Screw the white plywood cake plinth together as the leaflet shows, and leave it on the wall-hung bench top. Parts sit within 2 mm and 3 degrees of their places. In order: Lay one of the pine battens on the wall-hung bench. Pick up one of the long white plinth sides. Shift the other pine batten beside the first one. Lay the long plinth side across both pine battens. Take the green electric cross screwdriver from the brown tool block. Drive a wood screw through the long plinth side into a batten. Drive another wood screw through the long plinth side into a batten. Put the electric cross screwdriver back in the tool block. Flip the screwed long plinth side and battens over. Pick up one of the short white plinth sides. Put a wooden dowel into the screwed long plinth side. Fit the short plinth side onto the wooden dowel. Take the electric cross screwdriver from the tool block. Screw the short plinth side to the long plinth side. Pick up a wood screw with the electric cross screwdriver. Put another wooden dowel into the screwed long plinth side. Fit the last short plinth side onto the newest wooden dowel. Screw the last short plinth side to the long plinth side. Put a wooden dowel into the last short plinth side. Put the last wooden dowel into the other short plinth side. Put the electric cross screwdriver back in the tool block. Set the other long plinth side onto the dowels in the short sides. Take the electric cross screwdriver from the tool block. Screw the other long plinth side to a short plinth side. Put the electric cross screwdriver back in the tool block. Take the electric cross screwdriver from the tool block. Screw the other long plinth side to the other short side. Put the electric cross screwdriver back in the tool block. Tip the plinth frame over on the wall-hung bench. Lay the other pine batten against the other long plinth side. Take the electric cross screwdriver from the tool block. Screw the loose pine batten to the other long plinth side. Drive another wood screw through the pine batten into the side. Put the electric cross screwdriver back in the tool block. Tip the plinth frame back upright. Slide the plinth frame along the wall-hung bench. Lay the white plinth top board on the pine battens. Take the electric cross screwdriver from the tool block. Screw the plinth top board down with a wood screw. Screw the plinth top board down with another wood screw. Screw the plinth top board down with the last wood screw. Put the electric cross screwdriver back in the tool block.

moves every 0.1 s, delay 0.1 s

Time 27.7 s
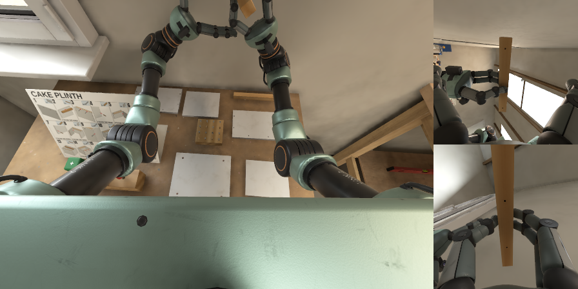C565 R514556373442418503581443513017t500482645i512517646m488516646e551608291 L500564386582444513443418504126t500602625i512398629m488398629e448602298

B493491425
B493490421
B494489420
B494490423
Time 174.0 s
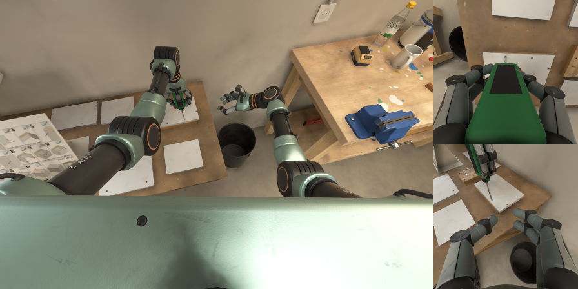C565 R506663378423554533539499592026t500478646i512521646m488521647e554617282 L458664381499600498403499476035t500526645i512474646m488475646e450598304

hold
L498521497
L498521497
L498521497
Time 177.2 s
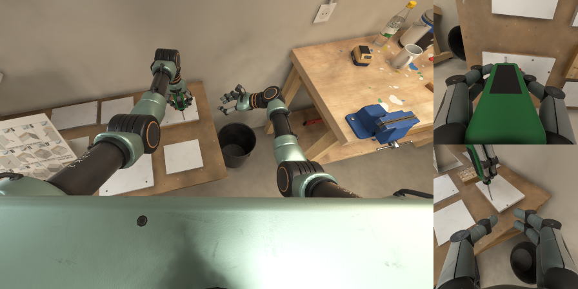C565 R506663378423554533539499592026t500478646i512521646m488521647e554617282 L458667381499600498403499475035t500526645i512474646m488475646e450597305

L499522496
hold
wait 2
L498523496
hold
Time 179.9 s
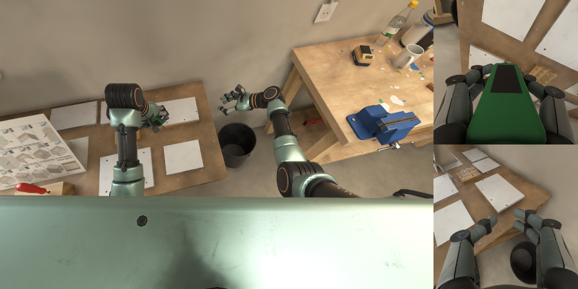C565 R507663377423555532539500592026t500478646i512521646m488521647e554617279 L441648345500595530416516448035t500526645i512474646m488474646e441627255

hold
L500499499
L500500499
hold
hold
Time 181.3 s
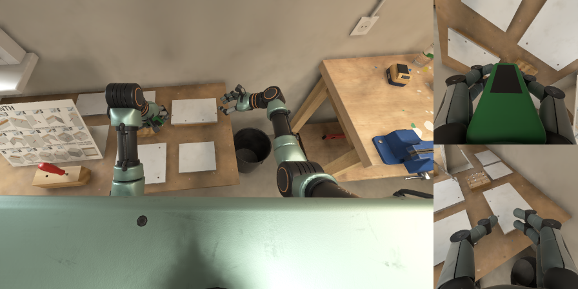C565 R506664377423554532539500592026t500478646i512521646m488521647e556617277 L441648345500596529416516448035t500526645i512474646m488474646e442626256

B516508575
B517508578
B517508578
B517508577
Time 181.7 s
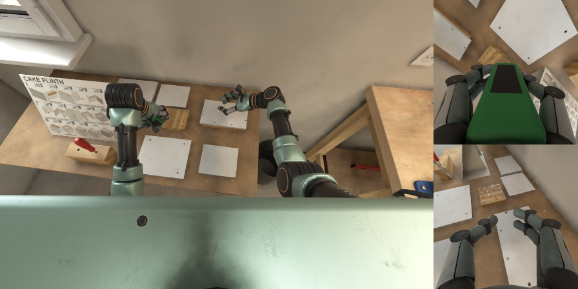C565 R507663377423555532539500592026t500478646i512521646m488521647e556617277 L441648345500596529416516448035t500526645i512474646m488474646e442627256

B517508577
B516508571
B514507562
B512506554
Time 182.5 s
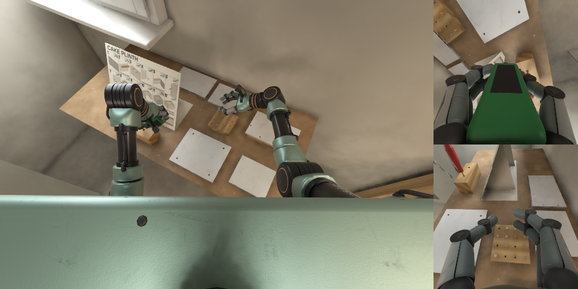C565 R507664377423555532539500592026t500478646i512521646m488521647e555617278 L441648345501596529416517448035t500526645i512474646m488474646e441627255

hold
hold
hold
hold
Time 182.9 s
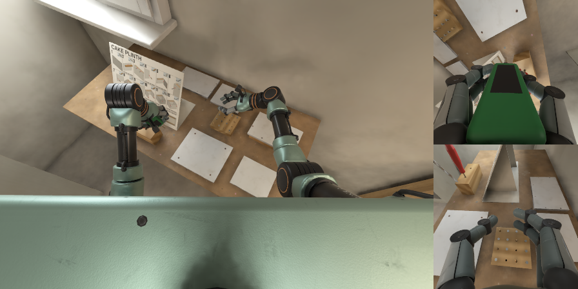C565 R506663377423555532539500592026t500478646i512521646m488521647e554617279 L441648345500596530416516448035t500526645i512474646m488474646e440627256

hold
hold
hold
L496496505500497500500
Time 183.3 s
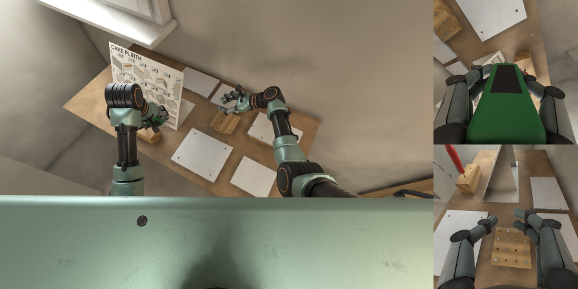C565 R507664377423555532539500592026t500478646i512521646m488521647e554617279 L441648345500596529416516448035t500526645i512474646m488474646e440627256

L491495513500494500500
L486493523500492499500
L482490532501491498500
L479487540500491497500
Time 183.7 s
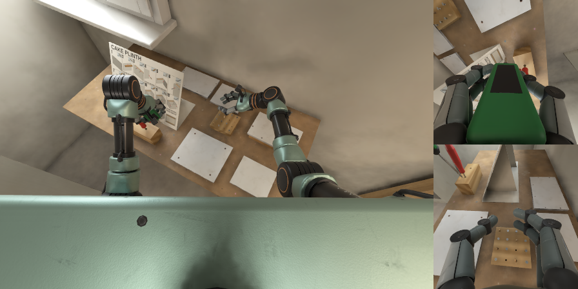C565 R507663377423555533539500592026t500478646i512521646m488521647e554617280 L437646352499596529421517441035t500526645i512474646m488474646e437625261

L477488543499491497500
L472491541497492496500
L467496536495492496500
L461502524493492497500
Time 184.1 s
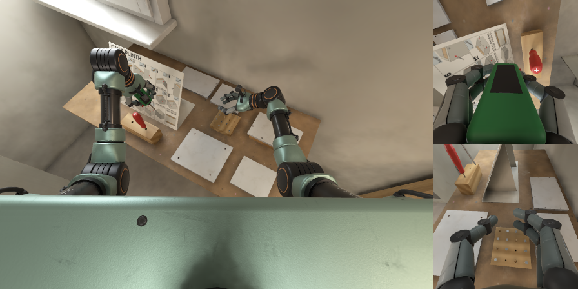C565 R507664377423555533539500592026t500478646i512521646m488521647e554617279 L424643372500597525432518429035t500526645i512474646m488474646e425614282

L458508512491491497500
L460510500491492498500
L464509494491492500500
L470508491492493500500
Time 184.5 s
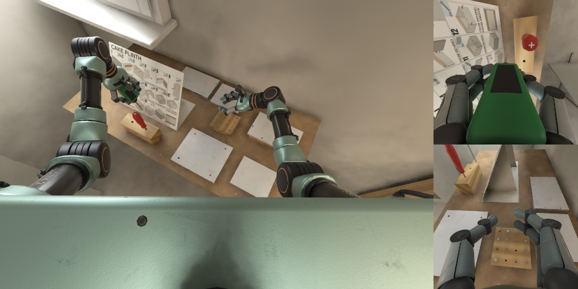C565 R507664377423555532539500592026t500478646i512521646m488521647e555617279 L409648374501599513440511421035t500526645i512474646m488474646e418607289

L476505491493495500500
L480503491494496501500
L485502492496497501500
L489500493497497500500
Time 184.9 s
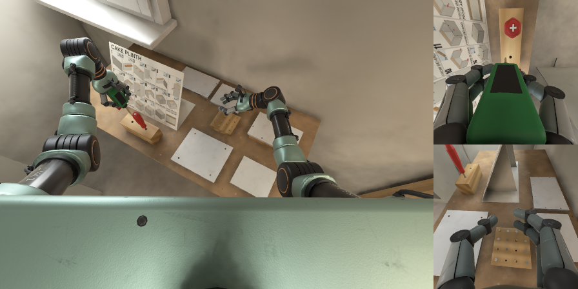C565 R507664377423555532539500592026t500478646i512521646m488521647e555617279 L399651371501600503447503416035t500526645i512474646m488474646e413603291

L494499495498498500500
L498498497
hold
hold
hold
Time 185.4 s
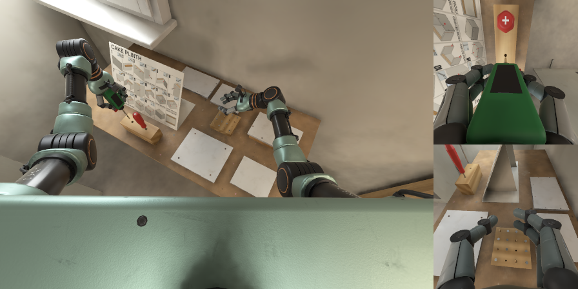C565 R507663377423555532539500592026t500478646i512521646m488521647e555617279 L396652370501600500448501414035t500526645i512474646m488474646e411602292

hold
hold
hold
L502496498
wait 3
L501498499
L501500499
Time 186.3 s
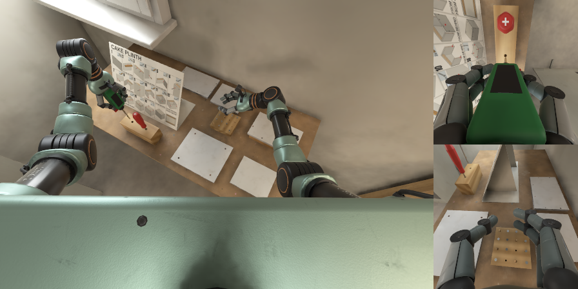C565 R507663377423555532539500592026t500478646i512521646m488521647e555617279 L396651370501600500448500414035t500526645i512474646m488474646e411602291

L502502499500499500500
L502503498
L501503498500499500500
L501503499
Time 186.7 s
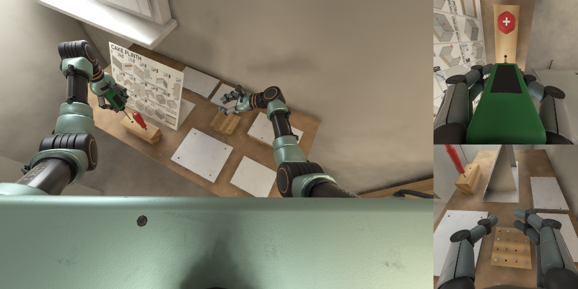C565 R507664377423555532539500592026t500478646i512521646m488521647e555617279 L396653370501600500449500414035t500526645i512474646m488474646e412602291

L501503499500499500500
L501503499
L501503499
L501503499
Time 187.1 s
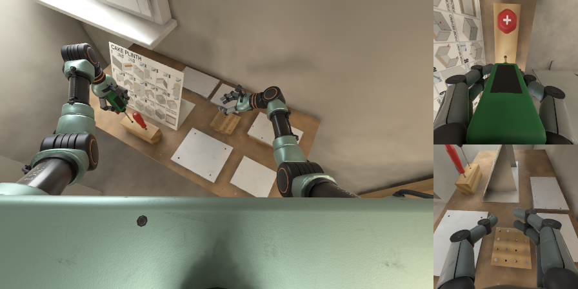C565 R507664377423555532539500592026t500478646i512521646m488521647e555617279 L396656370501600500450500413035t500526645i512474646m488474646e412602292

L501503499
L501503498
L501503498
L501503498
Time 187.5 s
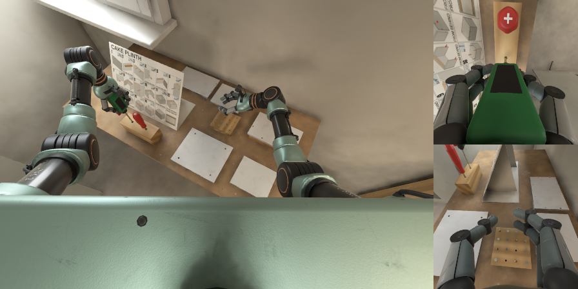C565 R507664377423555532539500592026t500478646i512521646m488521647e555617279 L396658370501600500450500413035t500526645i512474646m488474646e412602292

hold
hold
hold
L501501499
L501506499
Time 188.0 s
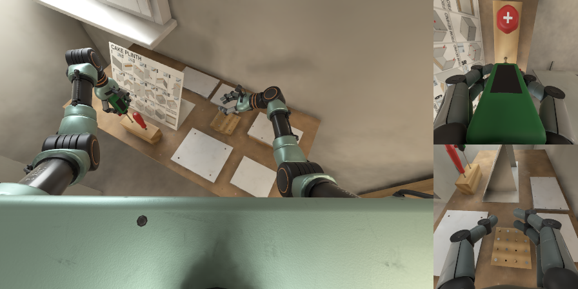C565 R507664377423555532539500592026t500478646i512521646m488521647e555617279 L396659370501600500450500413035t500526645i512474646m488474646e413602292

L501510498
L501513498
L501516498
L501515499
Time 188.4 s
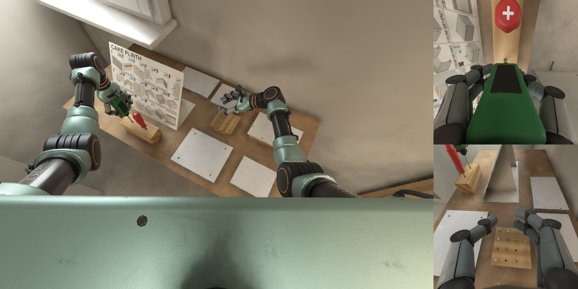C565 R507664377423555532539500592026t500478646i512521646m488521647e555617279 L396664370501600500450500413035t500526645i512474646m488474646e413603292

L501513499
L501510498
L501506498
L501503498
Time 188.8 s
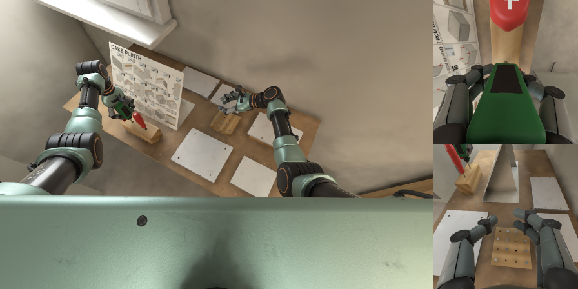C565 R507664377423555532539500592026t500478646i512521646m488521647e555617279 L396671370501600500450500413035t500526645i512474646m488474646e415602293

hold
L501498499
hold
hold
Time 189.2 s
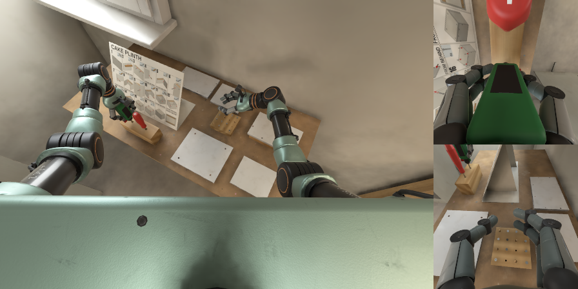C565 R507663377423555532539500592026t500478646i512521646m488521647e555617279 L396673370501600500450500413035t500526645i512474646m488474646e415602293

L501498498t500466484i500526491m500527490
Lt500487497i500509498m500510498
Lt500501500i500499500m500499500
Lt500502500i500498500m500498500
Lt500503500i500497500m500497500
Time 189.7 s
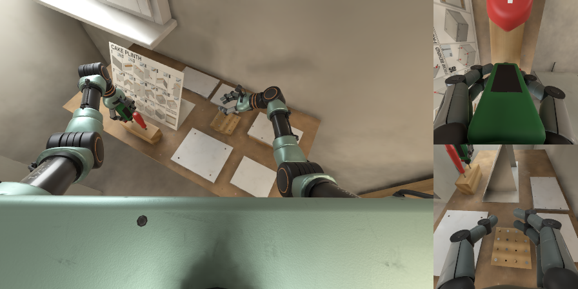C565 R507664377423555532539500592026t500478646i512521646m488521647e555617279 L396673370501600500450500413039t500528645i512472646m488473647e415602293

Lt500503500i500497500m500497500
Lt500510500i500490500m500490500
Lt500509500i500492500m500491500
hold
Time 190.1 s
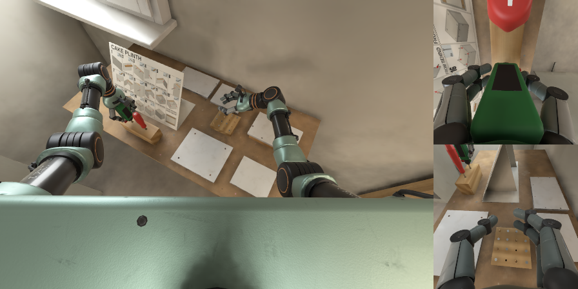C565 R507663377423555532539500592026t500478646i512521646m488521647e554617279 L396673370501600500450500413055t500537645i512465646m488465647e415602293

hold
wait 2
Rm500501500
Rt500488503i500513503m500513503
Rt500460501i500540502m500540502
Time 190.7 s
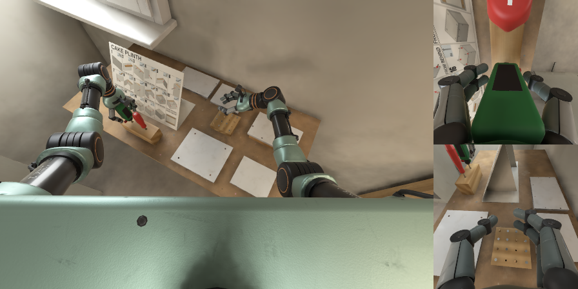C565 R507663377423555533539500592030t500476646i512523647m488523647e554617279 L396673370501600500450500413059t500539645i512463646m488462647e415602293

Rt500436490i500563492m500560493
Rt500437480i500563483m500567479
Rt500456479i500548479m500548479
hold
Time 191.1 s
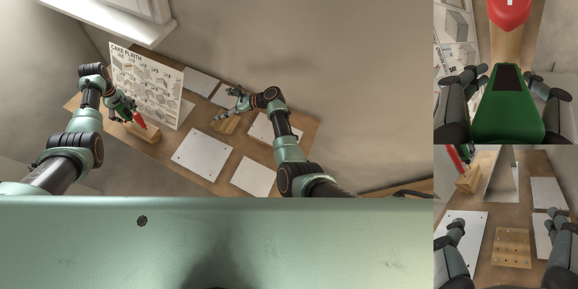C565 R507663377423555532539500592126t500413637i512585640m488585639e554617279 L396673370501600500450500413059t500539645i512463646m488462647e415602293

Rt500490492
Rt500493494
Rt500494494m500501499
hold
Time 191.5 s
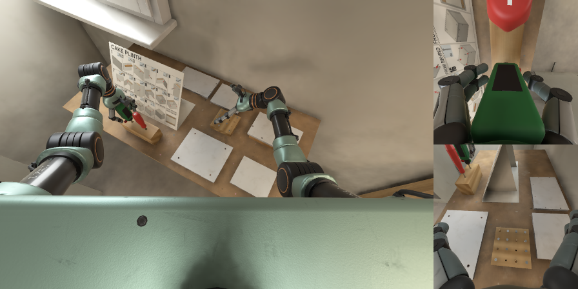C565 R507663377423555532539500592126t500399627i512602629m488602629e554617279 L396673370501600500450500413059t500539645i512463646m488462647e415602293

R502499499t500503503i500495503m500496503
R507500497499500498500t500512510i500487508m500487508 L501495499
R515502495498501495500t500512510 L501492499
R523504492496501491500t500502501i500500499m500501499 L501488498
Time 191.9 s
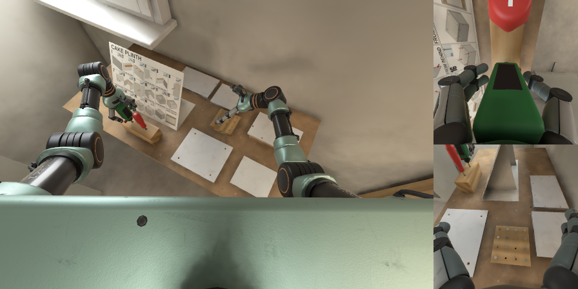C565 R510664376425558532539500592126t500407634i512592635m488592635e556618278 L396671370501600500450500413059t500539645i512463646m488462647e415602293

R530506490494501489500t500510506i500493504m500495503 L501485498
R536507489493501487500t500503502i500497502m500496502 L501482498
R540508489493501485500t500511507i500488507m500492505 L501481499
R543509488493502484500t500528511i500475511m500478509 L501480499
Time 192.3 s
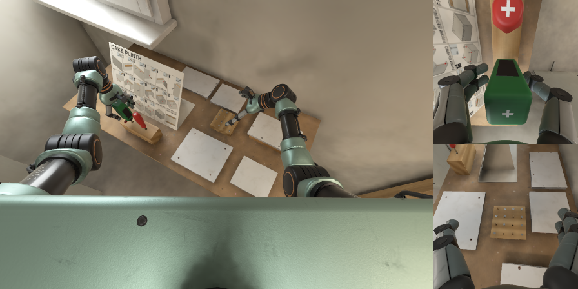C565 R522667373436571528540501591126t500412637i512589637m488589637e559619277 L396666370501600500450500413059t500539645i512463646m488462647e414603292

R542510488493502485500t500498499i500501500m500499500 L501480499
R542510488492501484500 L500479499
R541509488492501484500i500513494 L500479499
R542509488492502484500m500505498 L500480499
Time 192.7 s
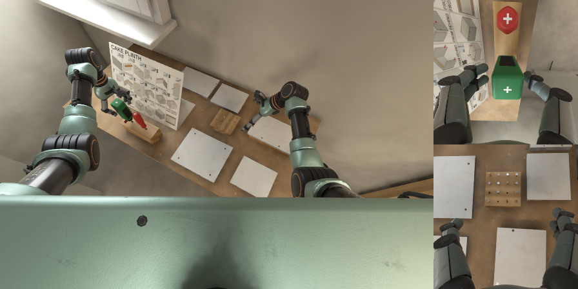C565 R543673367457588519543501590126t500413638i512586639m488586638e565619276 L396656370501600500450500413059t500539645i512463646m488462647e412602292

R541510488492502484500 L501480499
R541509489493501484500 L501480499
R540509489493501485500 L501480499
R538509489493502485500 L500482498
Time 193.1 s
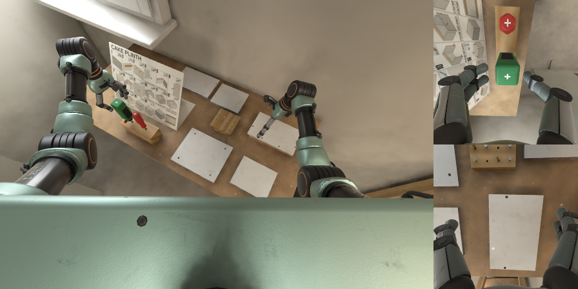C565 R558677363476596511545501589126t500411636i512588638m488588638e568618276 L396649370501600500450500413059t500539645i512463646m488462647e411601292

R535508490493502486500 L500483498
R529506491494501489500 L500486499
R523505493496500491500 L500488499
R516504495497500493500 L501491499
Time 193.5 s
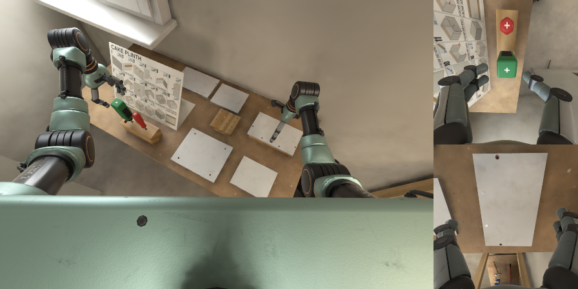C565 R574681359495600502547501588126t500411636i512588638m488588638e571617278 L396643370501600500450500413059t500539645i512463646m488462647e410600293

R510502496498501496500 L501494498
R505500497
R502499498500500499500 L500498499
hold
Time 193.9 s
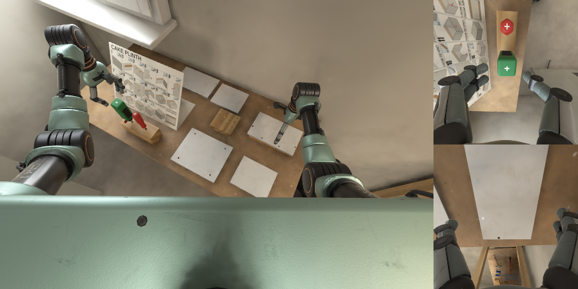C565 R577682358499600500548501588126t500411636i512588638m488588638e571617278 L396641370501600500450500413059t500539645i512463646m488462647e410600293

hold
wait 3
R501499500 L500500498
hold
hold
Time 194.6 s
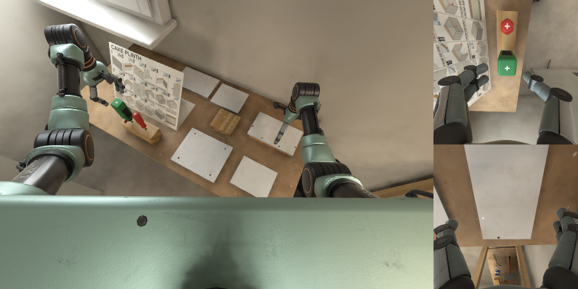C565 R577682358499600500548500588126t500411636i512588638m488588638e571617279 L396642370501600500450500413059t500539645i512463646m488462647e410600293

L500498499
hold
R500500499
R501506499500501500500
R501514499
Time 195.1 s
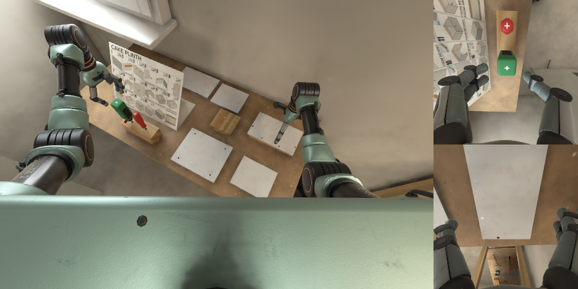C565 R577682358500600500548500588126t500411636i512588638m488588638e571617279 L396641370501600500450500413059t500539645i512463646m488462647e410600293

R502523498500502500500
R502529498501503500500
R502528498
R501524498500501500500
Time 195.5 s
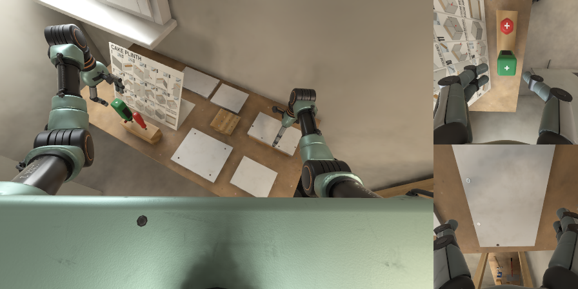C565 R577691358500600500550500586126t500411636i512588638m488588638e571616280 L396641370501600500450500413059t500539645i512463646m488462647e410600293

R500516499
R500510499
hold
R500500499
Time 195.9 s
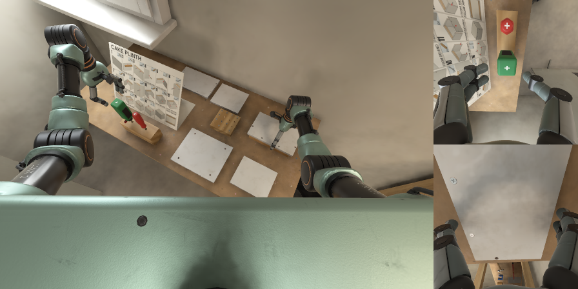C565 R578699358500600500551501586126t500411636i512588638m488588638e570614283 L396641370501600500450500413059t500539645i512463646m488462647e410600293

hold
hold
Rt500502502i500494504m500496503
Rt500510507i500487508m500488508
Rt500511507
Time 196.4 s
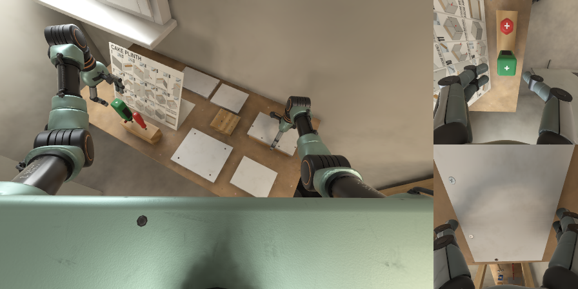C565 R577700358500600500551500586126t500411637i512587639m488587638e570614283 L396641370501600500450500413059t500539645i512463646m488462647e410600293

Rt500510506i500497501m500494503
Rt500508503i500492503m500494502
Rt500526509i500477508m500479507
Rt500545510i500460510m500463510
Rt500551509i500456509m500458509
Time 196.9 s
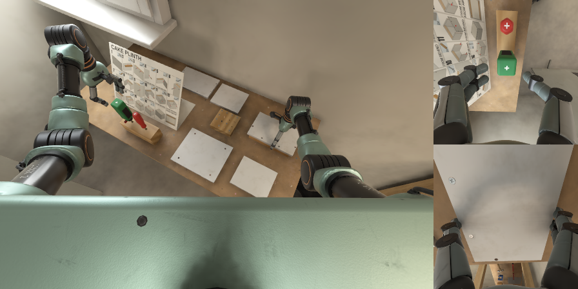C565 R578699358500600500551500586126t500418641i512581643m488581643e570614283 L396641370501600500450500413059t500539645i512463646m488462647e410600293

Rt500552509i500456509
hold
hold
hold
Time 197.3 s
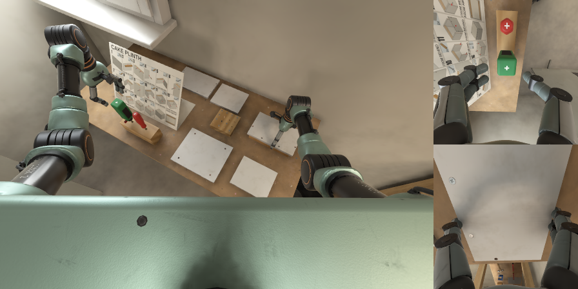C565 R578699358499600499551501586126t500418641i512579643m488579643e570614284 L396641370501600500450500413059t500539645i512463646m488462647e410600293

hold
Rt500549509i500460509m500463509
Rt500546509i500462509m500465509
Rt500544509i500464509m500467508
Rt500539509i500468508m500471508
Rt500535509i500471508m500474508
Rt500532509i500473508m500477507
R500500498t500529509i500476508m500479507
R500493498t500528509i500477508m500480507
R500486498t500533509i500473508m500476507
